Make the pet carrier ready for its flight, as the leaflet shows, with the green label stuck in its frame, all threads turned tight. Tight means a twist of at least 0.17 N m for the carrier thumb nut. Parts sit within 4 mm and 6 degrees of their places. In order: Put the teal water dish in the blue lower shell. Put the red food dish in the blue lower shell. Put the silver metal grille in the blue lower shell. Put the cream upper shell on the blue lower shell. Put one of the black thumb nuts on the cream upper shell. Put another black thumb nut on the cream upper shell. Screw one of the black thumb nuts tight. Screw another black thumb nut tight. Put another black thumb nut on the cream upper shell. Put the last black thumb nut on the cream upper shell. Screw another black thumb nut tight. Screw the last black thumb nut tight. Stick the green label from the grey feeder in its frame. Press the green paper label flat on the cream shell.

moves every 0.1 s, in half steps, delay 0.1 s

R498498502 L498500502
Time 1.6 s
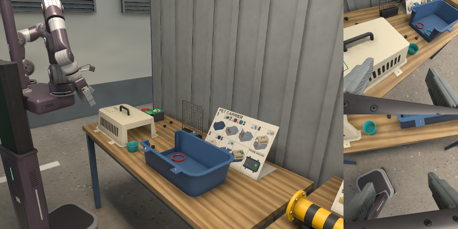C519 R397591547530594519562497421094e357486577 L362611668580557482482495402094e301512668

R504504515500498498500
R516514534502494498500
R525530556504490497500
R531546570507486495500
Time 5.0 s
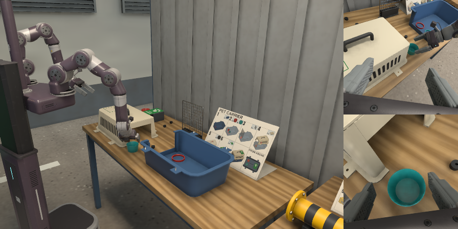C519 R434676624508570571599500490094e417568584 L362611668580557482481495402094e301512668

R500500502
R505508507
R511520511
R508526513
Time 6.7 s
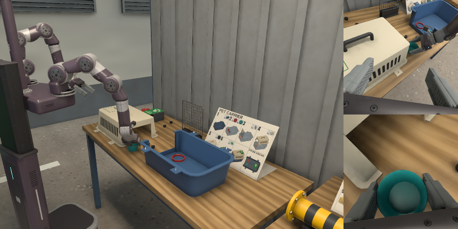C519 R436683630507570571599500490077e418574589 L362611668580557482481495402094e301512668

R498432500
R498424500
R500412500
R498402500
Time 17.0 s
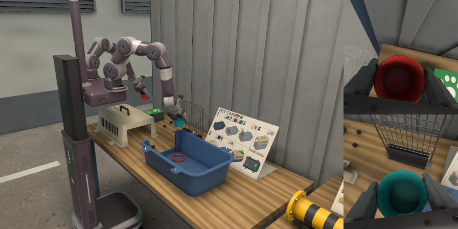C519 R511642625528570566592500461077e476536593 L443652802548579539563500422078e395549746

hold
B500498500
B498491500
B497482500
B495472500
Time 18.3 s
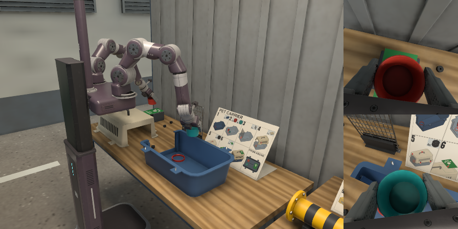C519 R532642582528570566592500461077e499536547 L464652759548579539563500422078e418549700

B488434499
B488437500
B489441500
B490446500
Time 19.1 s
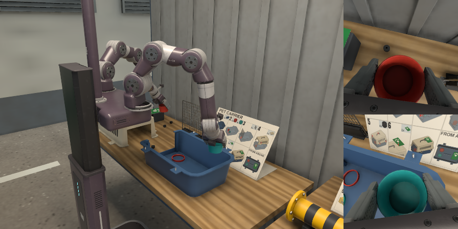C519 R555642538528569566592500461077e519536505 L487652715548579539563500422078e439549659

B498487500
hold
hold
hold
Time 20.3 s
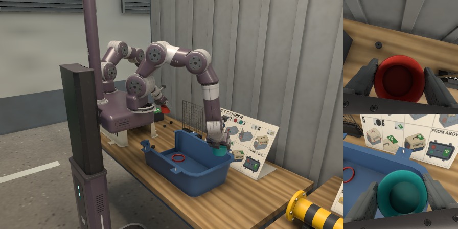C519 R556642534528570566592500461077e521536502 L489652711548579539563500422078e441549656

R430496546498478502500
R416504556500470502500
R410510559500466502500
R408514559500464502500
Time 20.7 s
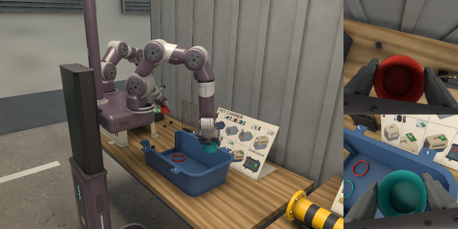C519 R541642545515571569598501478077e519534509 L489652711548579539563500422078e441549656

R408518555502464502500
R411522551502464502500
R413526550502464500500
R418530546502464500500
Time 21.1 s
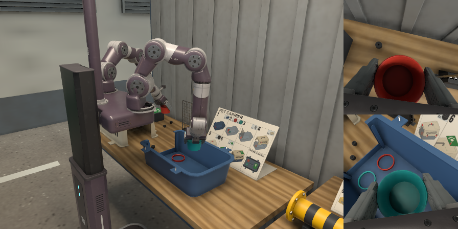C519 R522647557496571570600501505077e520539518 L489652711548579539563500422078e441549656

R418538542500464500500
R421546538500466498500
R421552538502466498500
R423556537502464500500
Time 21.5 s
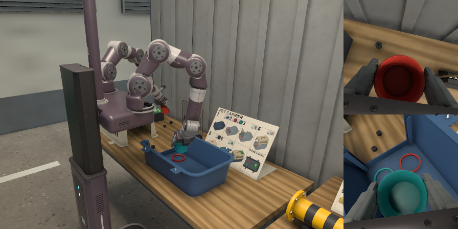C519 R504657567478571567595501531077e520549530 L489652711548579539563500422078e441549656

R425558537500466500500
R427560539500468500500
R431556538502472500500
R441550533502476500500
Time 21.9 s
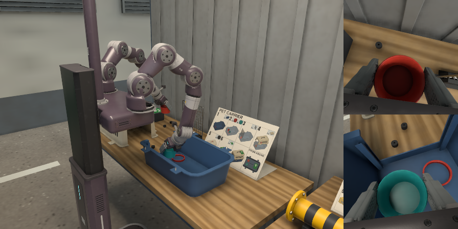C519 R488670576461570559584501554077e516563546 L489652711548579539563500422078e441549656

R459540523502482500500
R476530513502490500500
R489518507502496498500
hold
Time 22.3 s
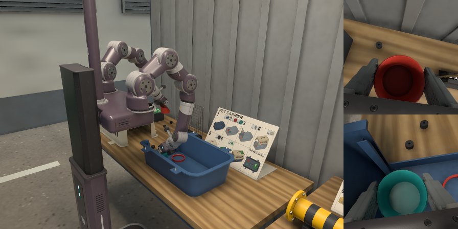C519 R480678582454569555577501563077e512570553 L489652711548579539563500422078e441549656

R498498498500500500500
hold
hold
R506510501
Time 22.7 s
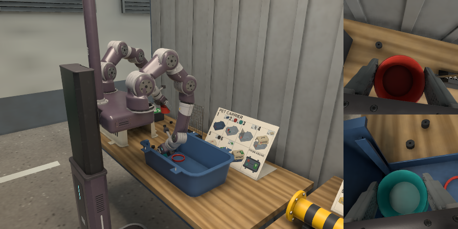C519 R480679582454570555577500563077e512570553 L489652711548579539563500422078e441549656

R510522501
R508526499
R504524499
R500520498
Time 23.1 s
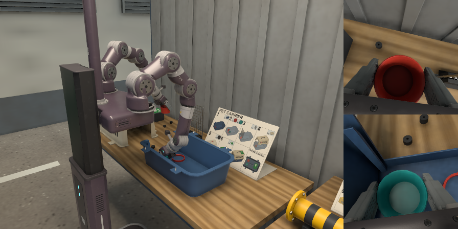C519 R482684582454569555577501563077e513575552 L489652711548579539563500422078e441549656

R500514498
R498508498
hold
hold
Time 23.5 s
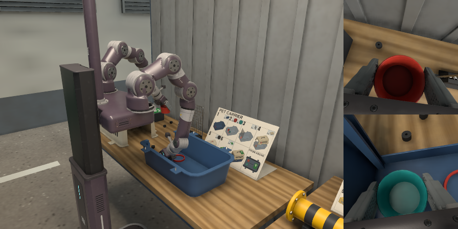C519 R482686582454569556577500563077e512577552 L489652711548579539563500422078e441549656

R498498498500500500511 L500474486498500502500
R498496498 L501452472495498505500
L505444444493496511500
R500494498 L508446418490496513500
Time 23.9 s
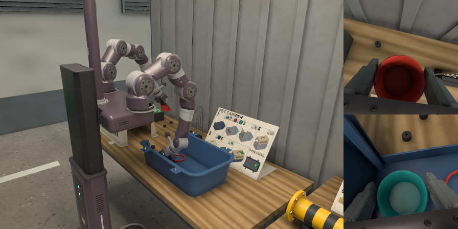C519 R482686582454570555577500563088e512577552 L490644705544582537564500423078e442539651

R503482494 L512452405488496513500
R505468493 L513460399488496513500
R507456491 L513468395488496515500
R510446487 L513472393488496515500
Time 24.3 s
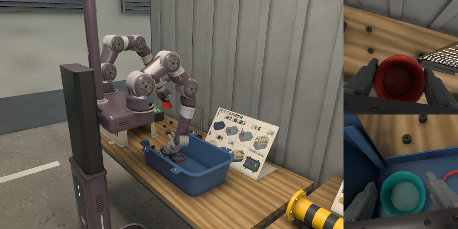C519 R483680581455570556577500563088e514571551 L493636685535588532567500425078e446527639

R516446484500504496500 L513476393490494513500
R525454477501510492500 L513480393491494511500
R539462461501516488500 L514484389493494511500
R553470446504522484500 L516486391493494509500
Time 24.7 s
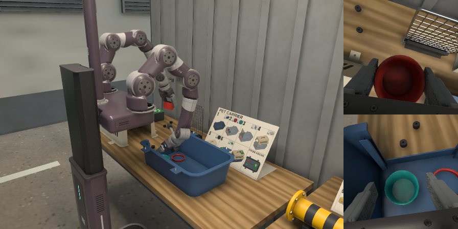C519 R489670575463572559582495557088e516560543 L496631662526593528570502429078e448521625

R560474441504526480500 L516490391495494507500
R558474441504526480500 L516494391497494506500
R558472441506528483500 L515498393500494502500
R558472439506528483500 L515504395500494500500
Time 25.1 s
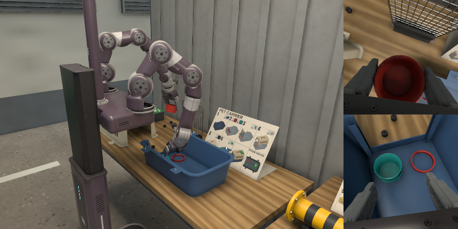C519 R502664562486573567590481540088e516553523 L501630639521594527573504432078e449520611

R562470437506526485500 L517512397502494498500
R562470441506524487500 L516518401505494495500
R554474452505518491500 L516530403507494493500
R538482469503512492500 L513540409509496491500
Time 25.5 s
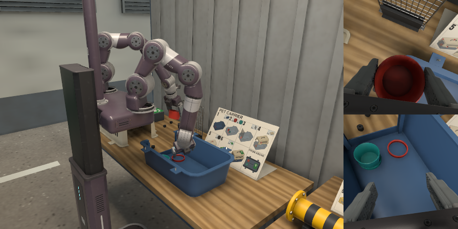C519 R515658548505570571593471523088e514548507 L505634617522592532577504436078e450526598

R520490486 L512554417509496489500
L509566427509496489500
R500498502500500500500 L505578442510496487500
L503588456510496487500
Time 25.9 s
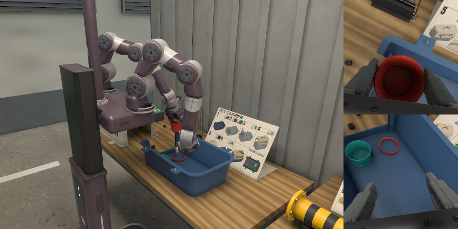C519 R518656547508570571593469520088e513547505 L508648601527587541579504439078e453542586

L500596472510498485500
L496598483510498485500
L495590495510498487500
Re502500498 L494576501507500491500e512576485
